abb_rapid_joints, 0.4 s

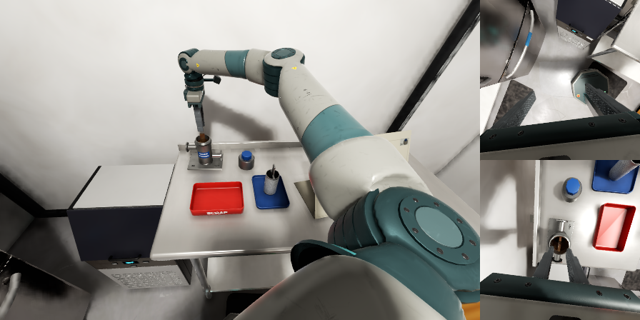R joints 97 36 -105 59 -78 85 -30, 747 -334 1148, 0 0 -100, -78 63 0, 32. L joints -10 118 24 140 -66 77 -125, 351 396 1255, 5 1 -100, -3 -100 -2, 128. Torso joints 860. Base. Head -40 44. Camera 102 -12 1595, 56 -48 -68, -64 -77 2
T_ROB_R: MoveAbsJ [97.5,35.7,-104.5,58.8,-78.0,84.5,-29.6], vmax, fine, tool0;
T_ROB_R: g_MoveTo 31.8;
T_ROB_L: MoveAbsJ [-10.3,118.3,24.3,140.4,-66.2,76.8,-125.1], vmax, fine, tool0;
T_ROB_L: g_MoveTo 128.0;
Set_torso [860.0];
Set_base [0.0,0.0,0.0];
Set_head [-39.6,43.8];

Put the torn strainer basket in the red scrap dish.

T_ROB_R: MoveAbsJ [95.9,35.5,-104.6,58.6,-78.6,82.9,-29.9], vmax, fine, tool0;
T_ROB_L: MoveAbsJ [-10.2,118.3,24.3,140.2,-66.2,76.9,-125.1], vmax, fine, tool0;
